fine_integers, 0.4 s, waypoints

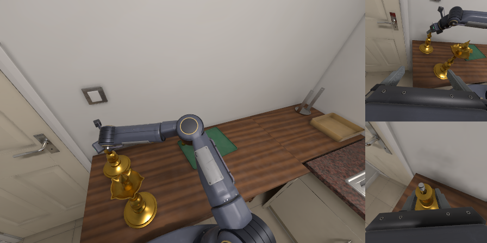R 615 194 1027, 56 33 -76, 51 -86 0, 46. L 185 314 1167, 78 -21 -59, -18 -98 11, 110. Base. Head -19 41. Camera 52 -26 1597, 71 -24 -66, -32 -95 0
61482,19420,102740,-26847,-7337,-9980,4568,18490,31420,116745,26486,-1718,13174,11000,0,0,0,-3292,7218

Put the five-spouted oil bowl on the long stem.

56559,15484,104900,-26900,-7232,-10008,4568,18485,31435,116745,26486,-1722,13185,11000,-13,-14,2,-3283,7217
